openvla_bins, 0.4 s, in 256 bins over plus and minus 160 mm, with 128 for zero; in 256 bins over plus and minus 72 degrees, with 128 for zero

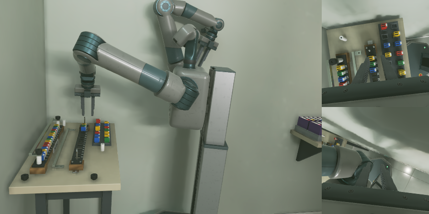R 227 -268 1629, -40 86 31, 84 21 50, 30. L -404 34 1447, -14 86 50, 98 3 22, 37. Base. Camera 545, 9 -96 -25

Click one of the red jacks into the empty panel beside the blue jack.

128 128 129 128 128 128 61 140 113 193 128 128 128 73 128 128 128
